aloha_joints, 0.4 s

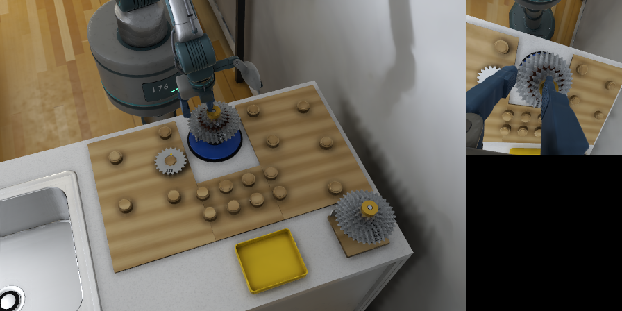R joints 1 18 121 10 50 3, 431 27 150, -15 14 -98, 21 97 11, 48. Torso joints 261. Base. Camera 1186 -299 1160, -48 26 -84, 47 88 0
[0.017, 0.309, 2.120, 0.180, 0.871, 0.056, 0.53, 0.261, 0.000, 0.000, 0.000]

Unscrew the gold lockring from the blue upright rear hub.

[-0.038, 0.333, 2.088, 0.182, 0.869, 0.112, 0.53, 0.260, 0.000, 0.000, 0.000]
